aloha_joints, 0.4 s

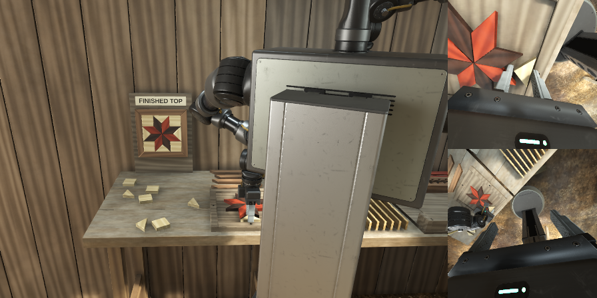R joints 131 0 -88 121 -68 36 -142, 317 12 453, 0 0 -100, 0 -100 0, 110. L joints 63 43 -115 133 -69 -44 -63, 253 277 36, 0 0 -100, -86 -51 0, 38. Torso joints 862. Base. Camera -673 -91 654, 83 43 -35, 46 -89 2
[1.094, 0.756, -2.008, 2.325, -1.211, -0.774, -1.098, 0.35, 2.286, 0.006, -1.530, 2.105, -1.188, 0.622, -2.474, 1.00, 0.862, 0.000, 0.000, 0.000]

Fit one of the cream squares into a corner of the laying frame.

[1.108, 0.662, -2.083, 2.360, -1.310, -0.881, -0.892, 0.35, 2.284, 0.009, -1.531, 2.108, -1.187, 0.620, -2.474, 1.00, 0.862, 0.000, 0.000, 0.000]
